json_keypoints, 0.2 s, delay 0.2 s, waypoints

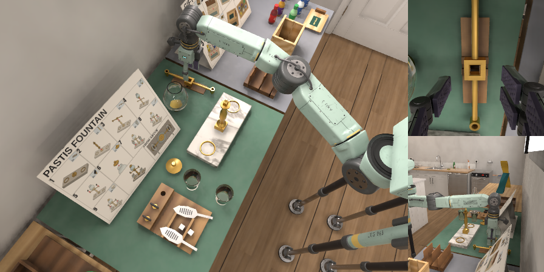R 881 -239 90, 0 0 -100, -7 -100 0, 58. Base. Camera 625 422 961, 11 -42 -90, -94 -34 4
{"arm": {"points": [880.8, -238.6, 210.1, 883.7, -200.1, 90.1, 878.1, -277.5, 90.2]}, "base": [0.0, 0.0, 0.000]}

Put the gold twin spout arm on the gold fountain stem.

{"arm": {"points": [880.6, -238.4, 180.1, 883.6, -200.0, 60.0, 878.3, -277.6, 60.2]}, "base": [0.3, -0.1, 0.000]}
